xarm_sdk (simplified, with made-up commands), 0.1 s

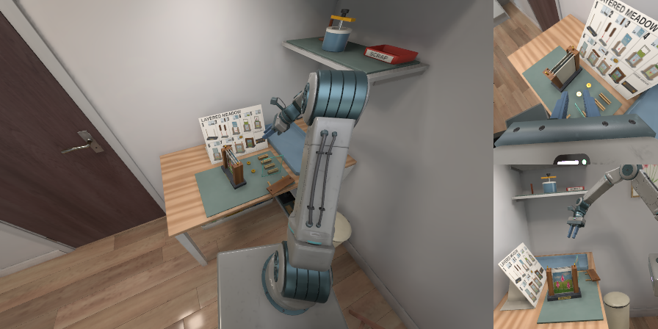R 620 -42 320, 23 55 -80, 92 -39 0, 28. Camera 1 139 810, 66 -9 -74, -14 -99 0
arm.set_servo_cartesian([620.0, -42.0, 320.2, 179.8, -36.7, 67.3])
arm.set_gripper_position(216)

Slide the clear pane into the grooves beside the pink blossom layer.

arm.set_servo_cartesian([618.3, -69.3, 296.0, 179.9, -37.1, 76.2])
